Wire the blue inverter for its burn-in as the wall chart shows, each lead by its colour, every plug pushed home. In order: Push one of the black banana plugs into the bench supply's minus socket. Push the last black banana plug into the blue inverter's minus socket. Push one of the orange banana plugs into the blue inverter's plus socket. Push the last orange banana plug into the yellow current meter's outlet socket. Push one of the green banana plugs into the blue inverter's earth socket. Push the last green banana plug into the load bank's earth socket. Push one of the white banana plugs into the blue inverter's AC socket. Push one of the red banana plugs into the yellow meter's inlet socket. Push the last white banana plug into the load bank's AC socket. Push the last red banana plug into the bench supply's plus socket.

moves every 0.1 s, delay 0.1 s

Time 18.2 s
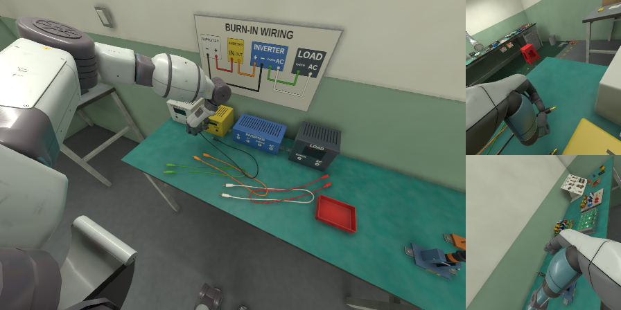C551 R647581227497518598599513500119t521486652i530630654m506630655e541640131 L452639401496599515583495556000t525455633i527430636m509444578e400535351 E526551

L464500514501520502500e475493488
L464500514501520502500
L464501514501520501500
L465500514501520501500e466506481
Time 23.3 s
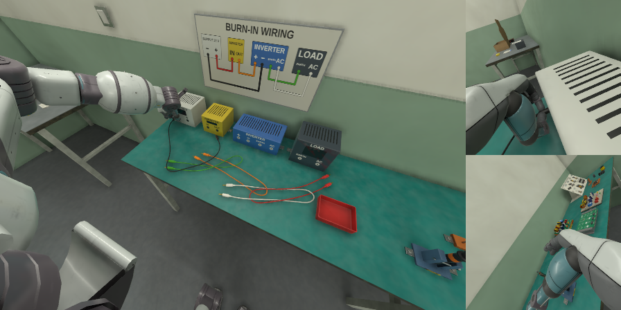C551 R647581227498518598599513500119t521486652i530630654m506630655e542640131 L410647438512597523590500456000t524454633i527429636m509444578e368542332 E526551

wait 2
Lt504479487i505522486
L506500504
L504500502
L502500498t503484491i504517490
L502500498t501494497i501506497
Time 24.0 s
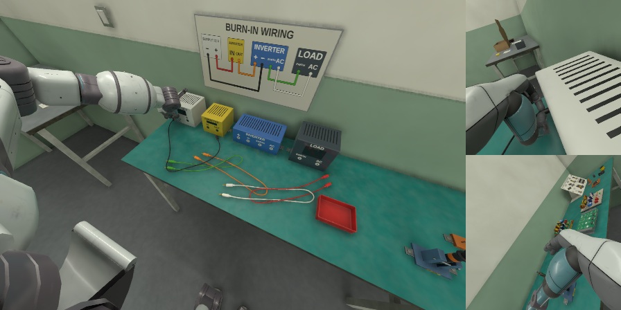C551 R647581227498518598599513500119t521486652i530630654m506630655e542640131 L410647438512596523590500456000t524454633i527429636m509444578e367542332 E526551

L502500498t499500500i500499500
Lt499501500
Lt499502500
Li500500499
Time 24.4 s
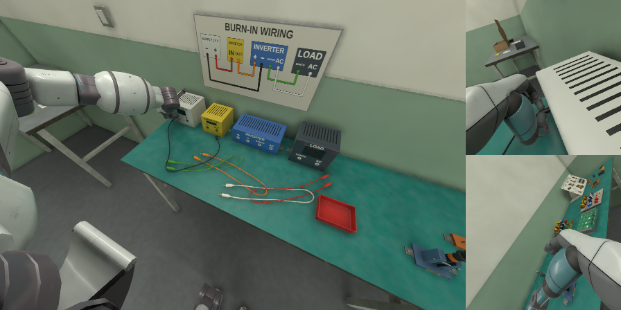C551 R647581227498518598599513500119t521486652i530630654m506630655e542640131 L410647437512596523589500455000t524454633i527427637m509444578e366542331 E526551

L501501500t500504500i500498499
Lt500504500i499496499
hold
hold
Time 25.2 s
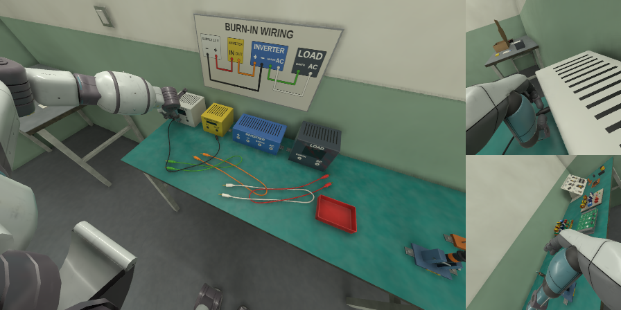C551 R647581227497518598599513500119t521486652i530630654m506630655e542640131 L410647437512597523589500455005t524460633i526423636m509446584e366542331 E526551

L498488496m500500506e494494495
L495482490500501500500e487493488
L493482481
L501481473500502500500m499500501
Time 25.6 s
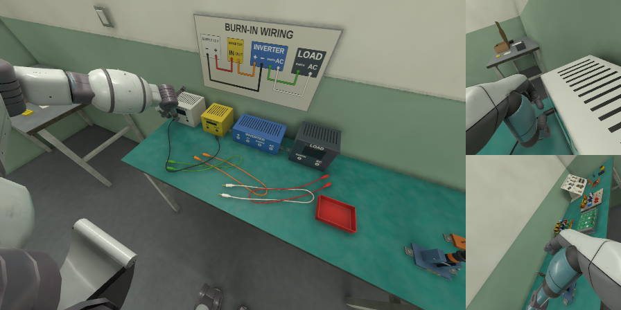C551 R647582227497518598599513500119t521486652i530630654m506630655e541641131 L409642434512597523589500454004t524459633i526424636m509446592e364541328 E526551

L515487466498503501500t500499500i500502500
L533490468498504501500
L545496471498504501500t501495498i501506497m500500499
L551500474498504501500t500499500i500502500m500499501e516497516
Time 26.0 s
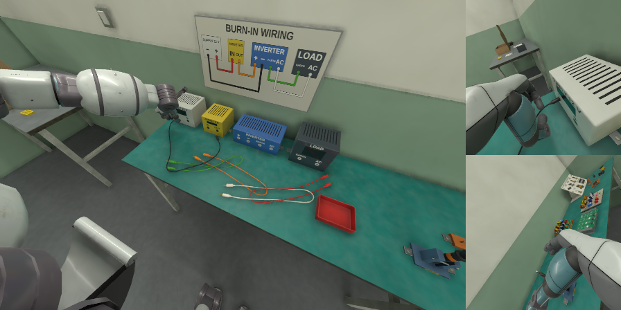C551 R648582227498518598599513500119t521486652i530630654m506630655e541641132 L417637422512597521587500451003t524459633i526425636m508446592e358540323 E526551

L552500475498504501500i500501500e521495520
L552499475498504501500t500493497i501507497m500500499
L552499475498504501500t500500501i500501500m501500500
L552501475497504501500t500498499i500502499
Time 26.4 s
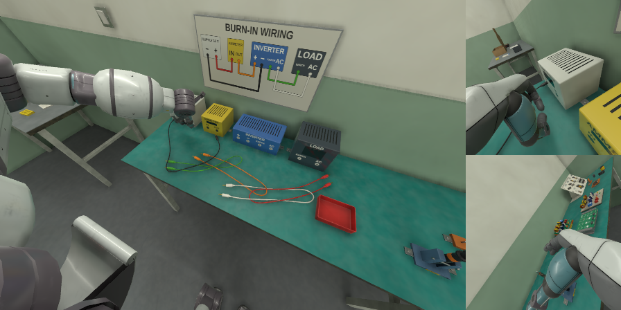C551 R647582227498518598599513500119t521486652i530630654m506630655e541641131 L439637411512598519584501446000t524454632i527430634m508446592e365538330 E526551

L552501475498504501500t500502502i499497502m500500501e530499523
L550505474498504501500e532498523
L548509474498504501500e532500522
L541513477498504501500e530504519
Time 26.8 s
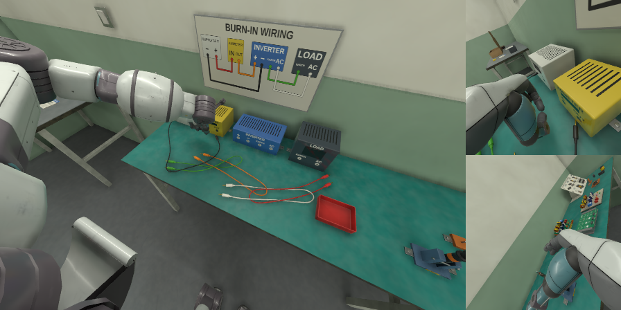C551 R647582227498518598599513500119t521486652i530630654m506630655e541641131 L460638400511598516581501441000t524455633i527429635m509446593e377538339 E526551

L533515480498503501500e527507516
L523514485499502500500e520506511
L516513489
L509507494
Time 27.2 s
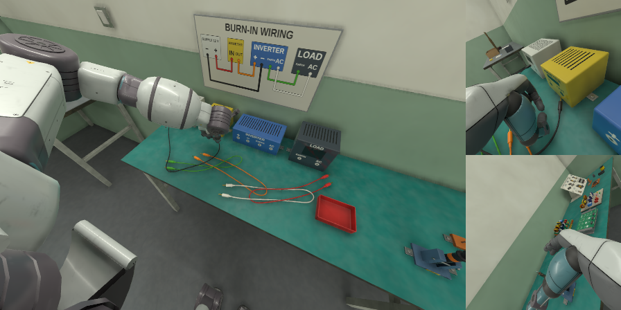C551 R647582227498518598599513500119t521486652i530630654m506630655e541640131 L473644392510598514578501438000t524455633i527428635m508446593e388541346 E526551

L504504497
L501501499
hold
hold
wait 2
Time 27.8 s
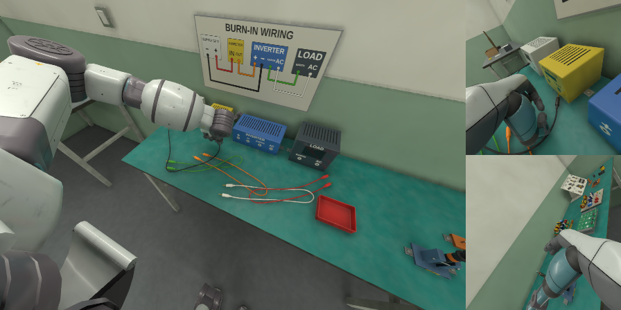C551 R647582227497518598599513500119t521486652i530630654m506630655e541640131 L475645391511598514578500438000t524455633i527428635m508446593e391542347 E526551

L502502504
L503504508
L505506512
L506506514500499500500
L507508517
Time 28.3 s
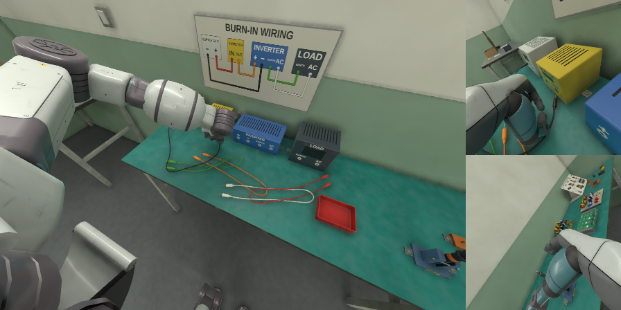C551 R647582227498518598599513500119t521486652i530630654m506630655e541640131 L476647394511598514578500438000t524455633i527428635m508446593e393542348 E526551

L507509518500499500500
L506511515
L504512511
L502512506
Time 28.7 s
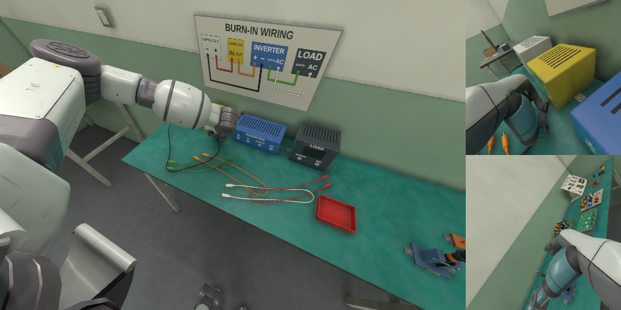C551 R647582227498518598599513500119t521486652i530630654m506630655e541640131 L478651401510599513579500439000t524455633i527428635m508446593e398544350 E526551

L501510503
L500508501
L500507500
L499506498
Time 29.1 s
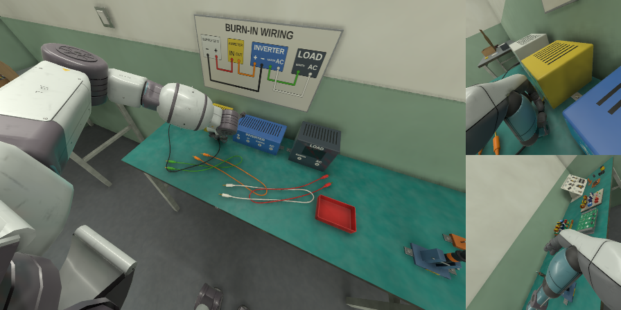C551 R647582227498518598599513500119t521486652i530630654m506630655e541641131 L479654403510598514579500439000t524455633i527430634m508446593e400546351 E526551

L497506495i500498503
L496506492i499497503e497499499
L495506489i499497504
L493506487
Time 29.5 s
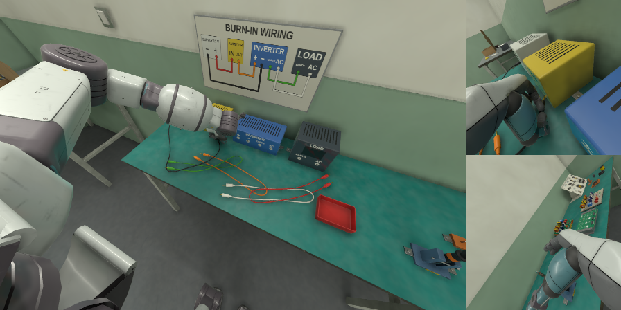C551 R647582227497518598599513500119t521486652i530630654m506630655e541641131 L479655402510598514579501439000t524455633i528430633m508446593e399546351 E526551

L492506485i499495504
L492506486
L494503489
L496500492i500500499
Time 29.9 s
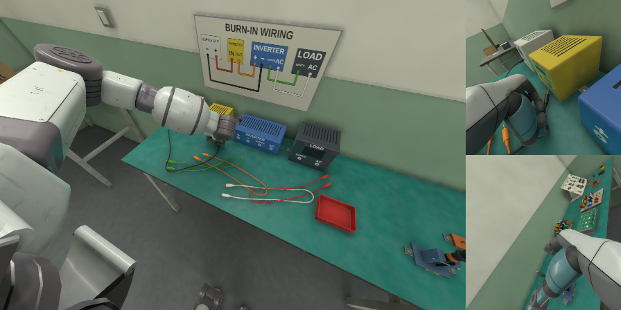C551 R647582227497518598599513500119t521486652i530630654m506630655e541640131 L476656396510598514579501439000t524455633i527427637m508446593e396546350 E526551

L497499494i500502499
Li500502499
Li500502499
L500501500
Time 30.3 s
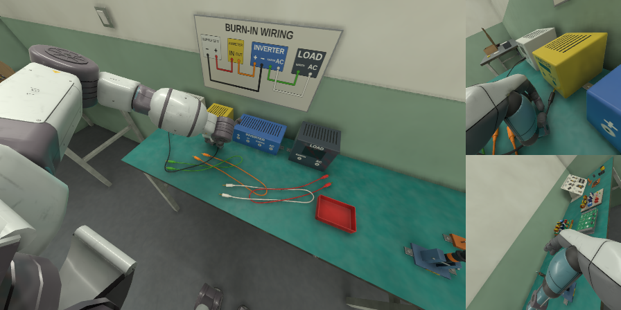C551 R647582227497518598599513500119t521486652i530630654m506630655e541640131 L475656394510598514579500439000t524455633i527427636m508446593e394547349 E526551

hold
hold
hold
L500496500
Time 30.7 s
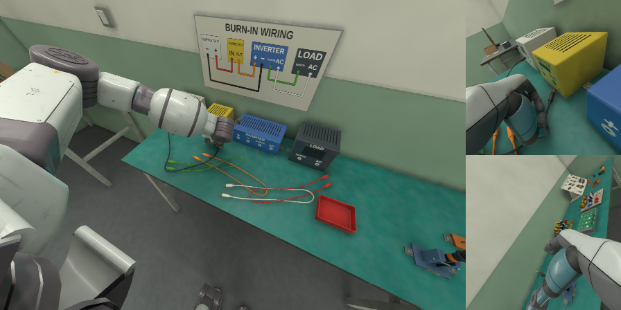C551 R647582227498518598599513500119t521486652i530630654m506630655e541640131 L475656394510599514579500439000t524455633i527428636m508446593e394547349 E526551

L500492500
L499486499
L498483497
L496485494
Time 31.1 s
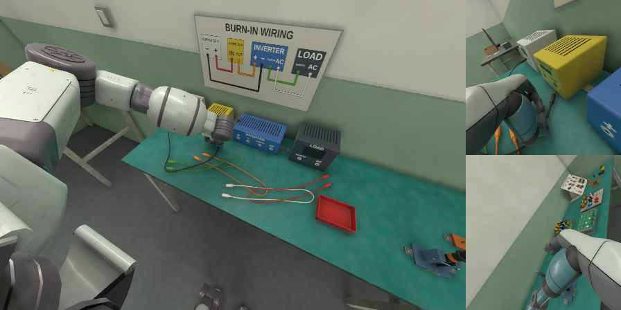C551 R647582227497518598599513500119t521486652i530630654m506630655e541640131 L474653393510599514579500439000t524455633i527428636m508446593e393545348 E526551

L494491492
L495497493
hold
L499500499
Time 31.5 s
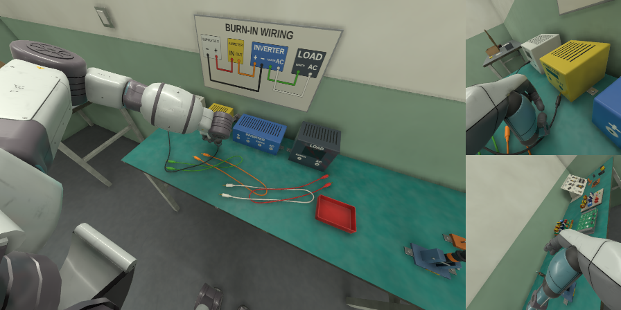C551 R647582227497518598599513500119t521486652i530630654m506630655e541641131 L473648391511598514579500439000t524455633i527428636m508446593e390544347 E526551

Le499497500
hold
hold
hold
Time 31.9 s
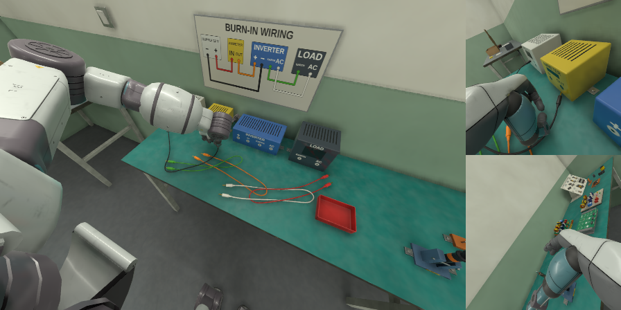C551 R647582227498518598599513500119t521486652i530630654m506630655e541640131 L472648390510598514579500439000t524455633i527428636m508446593e390543347 E526551

L502501504
L504502508
L506503512
L507503514
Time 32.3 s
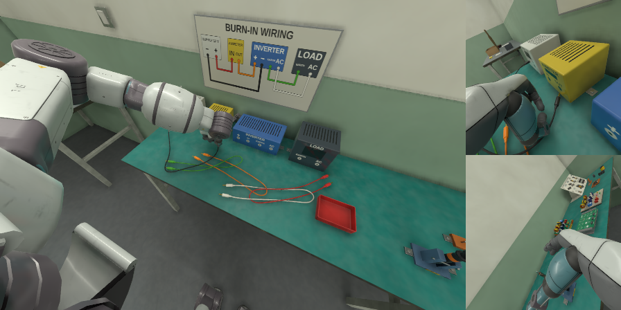C551 R647582227498518598599513500119t521486652i530630654m506630655e541640131 L473649392510599514579500439000t524455633i527428636m508446593e391543347 E526551

L508504517
L508505518500500499500
L507508515
L505510511e511501505
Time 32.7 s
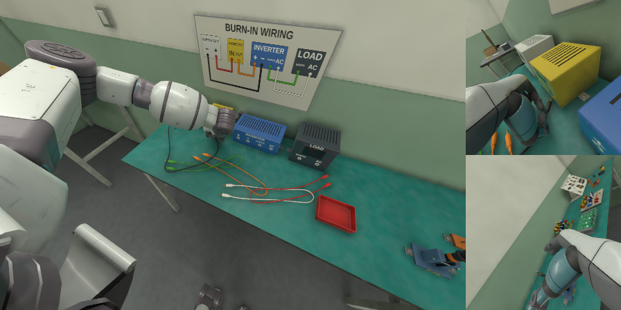C551 R647582227498518598599513500119t521486652i530630654m506630655e541640131 L476651400511599513579499439000t524455633i527428636m508446593e395544349 E526551

L503510507e509501504
L501509504500500500500
L501507500
L500506499i500499501
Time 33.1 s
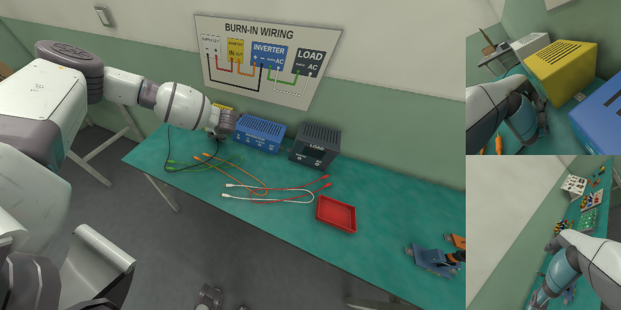C551 R647581227497518598599513500119t521486652i530630654m506630655e541640131 L478654402511598513579499439000t524455633i527429634m508446593e398545351 E526551

L499506497
L497506495i499497503
L495506490
L493505486i499496504
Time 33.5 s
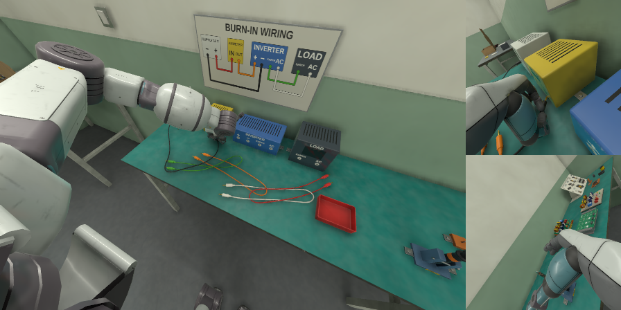C551 R647582227497518598599513500119t521486652i530630654m506630655e541640131 L477654401511598514579500439000t524455633i528430633m508446593e398545351 E526551

L493505485
L492505486i499495504
L494503489i499498501
L496500493i500500499
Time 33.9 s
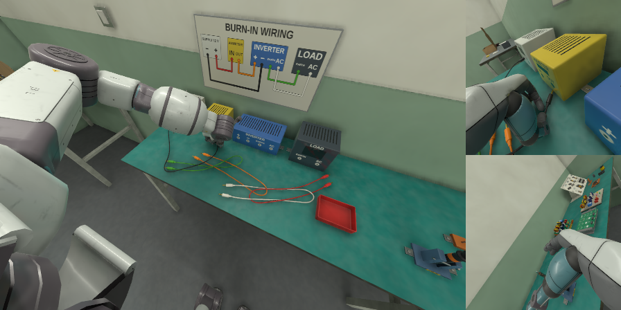C551 R647581227497518598599513500119t521486652i530630654m506630655e541640131 L475655396511598514579500439000t524455633i527427637m508446593e395546349 E526551

L499500496i500502498
hold
hold
L499500500
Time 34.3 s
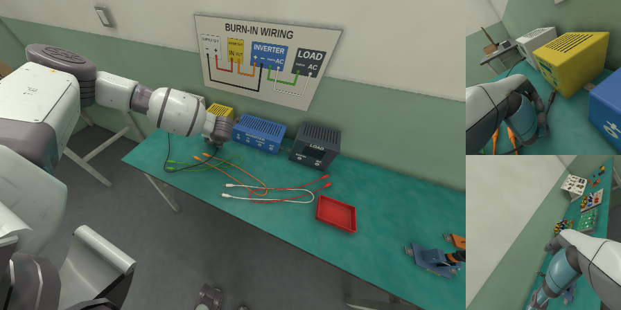C551 R647581227497518598599513500119t521486652i530630654m506630655e541640131 L474655394511598513579499439000t524455633i527428635m508446593e393546348 E526551

hold
L500496500
L500492500
L499486499
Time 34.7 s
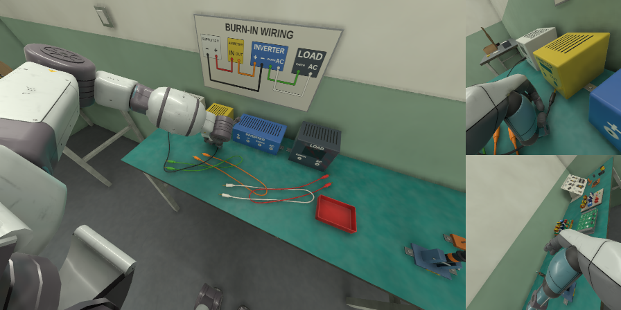C551 R647581227497518598599513500119t521486652i530630654m506630655e542640131 L474654394511598513579499439000t524455633i527428635m508446593e393546348 E526551

L498483497
L496485494
L495492491
L495497493
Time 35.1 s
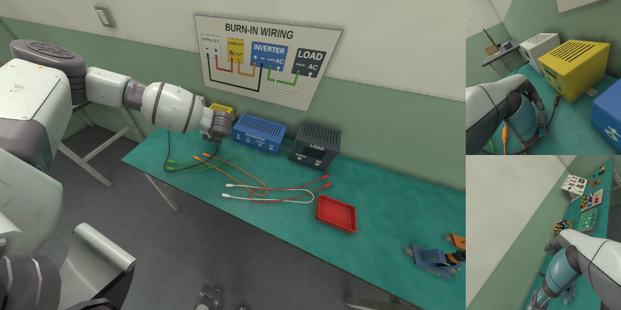C551 R647581227497518598599513500119t521486652i530630654m506630655e541640131 L473648392511598513579499439000t524455633i527428635m508446593e390543347 E526551

L497499497500501501500
hold
L500500500500500500500
hold
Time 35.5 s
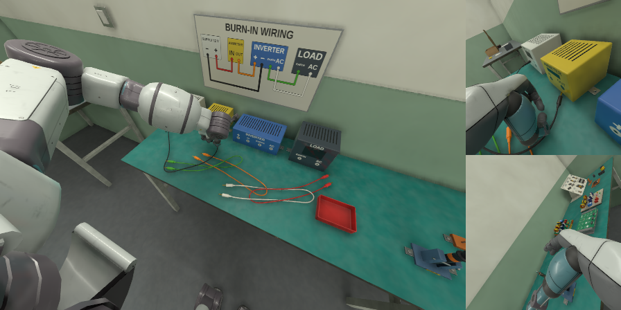C551 R647581227498518598599513500119t521486652i530630654m506630655e542640131 L471648390510599513579500438000t524455633i527428635m508446593e389543346 E526551

hold
hold
L502501504
L504502508e508498504
L506502511
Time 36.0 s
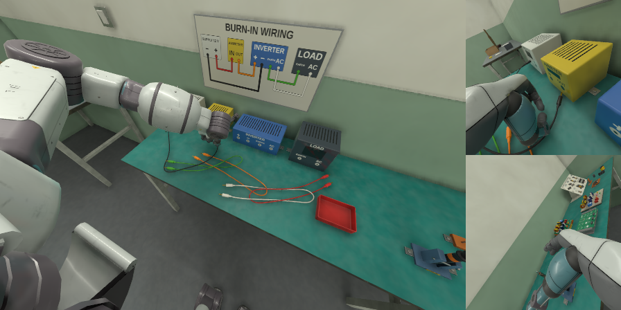C551 R647581227498518598599513500119t521486652i530630654m506630655e542640131 L472648391511599513579500439000t524455633i527428635m508446593e389543346 E526551

L508503513
L509504516
L509505518501500500500
L508507516
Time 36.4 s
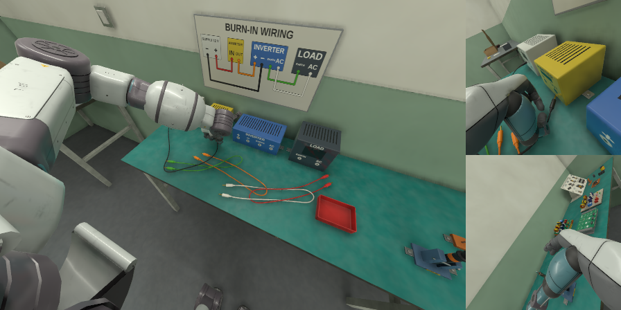C551 R647581227498518598599513500119t521486652i530630654m506630655e542640131 L475649396511599513579500439000t524455633i527428635m508446593e393543348 E526551

L506510511
L503511506
L501510503
L500507501
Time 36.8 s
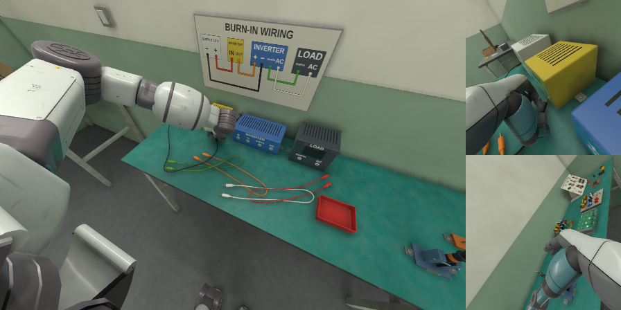C551 R647581227498518598599513500119t521486652i530630654m506630655e541640131 L477653402511598514579500439000t524455633i527428635m508446593e397545350 E526551

L500506499
L498505497
L497505494i500498502
L495505490i499498503
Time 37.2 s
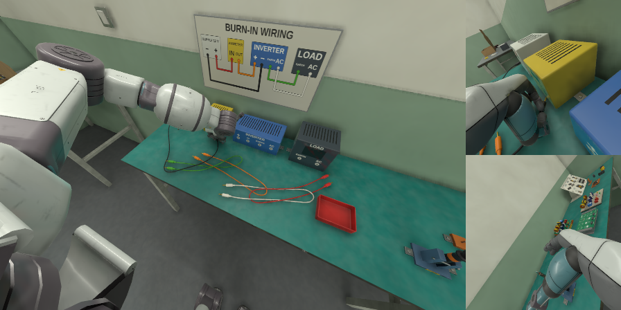C551 R647581227498518598599513500119t521486652i530630654m506630655e541640131 L477654402511598515579500439000t524455633i527430633m508446593e398546350 E526551

L493505486i499497503
L492505485i499497504e494499497
L492505486i499496504
L495501490
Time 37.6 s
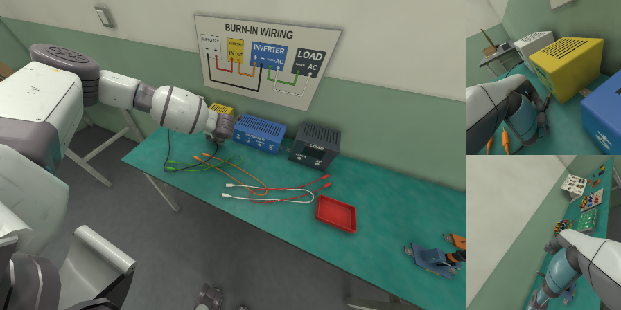C551 R647581227497518598599513500119t521486652i530630654m506630655e541640131 L475655397510598515579501439000t524455633i527428635m508446593e395546349 E526551

L496500492i500500499
hold
hold
Li500501499
